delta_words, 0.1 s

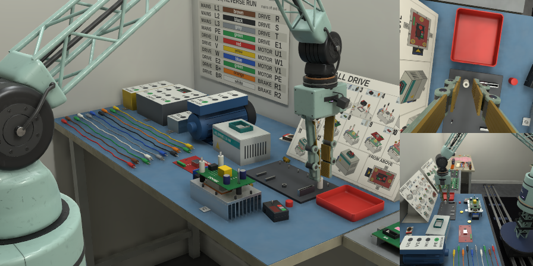R 312 673 1532, 3 100 -6, -83 0 -56, 30. Base. Camera 734, -1 34 94, 100 3 0

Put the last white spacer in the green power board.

R down 9 tipaway 0 B500500500
